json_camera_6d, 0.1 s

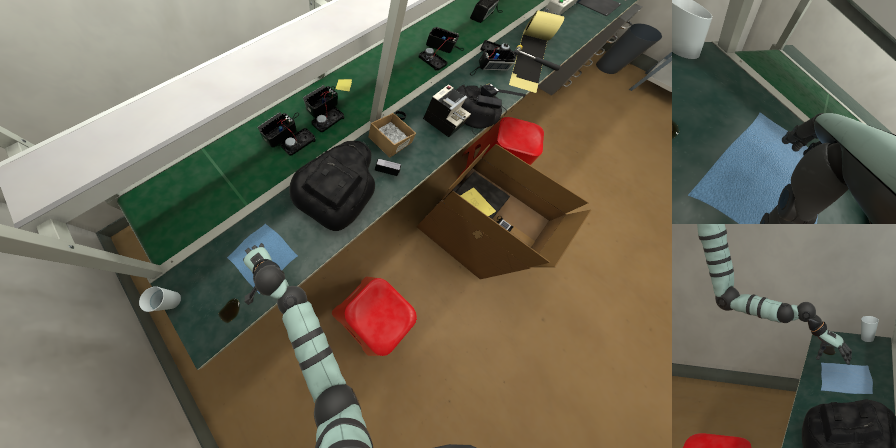R -265 153 793, -1 35 94, -73 -65 23, 96, tips 15 -12 123, 26 105 124, 5 106 125, -16 106 122, -40 102 103. Base. Camera 1622, 0 -36 -93
{"arm": {"position": [-0.265, 0.153, 0.793], "rotation": [-0.687, 0.678, -0.261, -0.726, -0.647, 0.232], "gripper": 0.096, "thumb": [0.015, -0.012, 0.123], "index": [0.026, 0.105, 0.124], "middle": [0.005, 0.106, 0.125], "ring": [-0.016, 0.106, 0.122], "little": [-0.040, 0.102, 0.103]}, "base": [0.000, 0.000, 0.000]}

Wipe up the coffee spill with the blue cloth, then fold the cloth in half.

{"arm": {"position": [-0.265, 0.154, 0.793], "rotation": [-0.687, 0.678, -0.261, -0.727, -0.647, 0.232], "gripper": 0.096, "thumb": [0.015, -0.012, 0.123], "index": [0.026, 0.105, 0.124], "middle": [0.005, 0.106, 0.125], "ring": [-0.016, 0.106, 0.122], "little": [-0.040, 0.102, 0.103]}, "base": [0.000, 0.000, 0.000]}
